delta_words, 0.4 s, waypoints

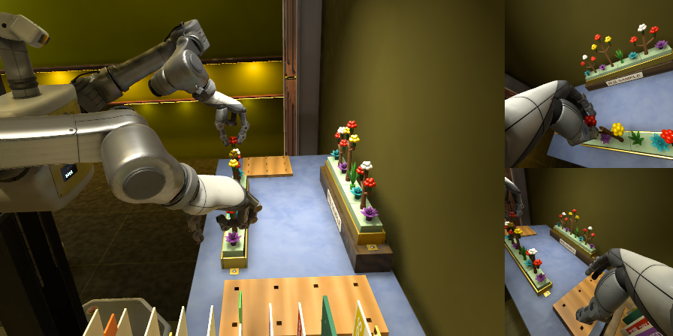R -72 356 531, -7 94 33, 91 -8 40, 69, tips 12 9 134, 26 93 136, 7 93 135, -11 43 71. L -71 347 943, -1 100 2, -87 0 -49, 20, tips 15 -32 135, 26 -67 136, 7 -69 135, -11 -45 63. Base. Camera 586, -2 42 91, 100 5 0

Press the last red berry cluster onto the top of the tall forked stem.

R away 1 open 1t500500500i500500500m500500500r500501499 L down 7 near 4 tipaway 0 close 15t500494498i499503499m500502499r500500500 B500500500
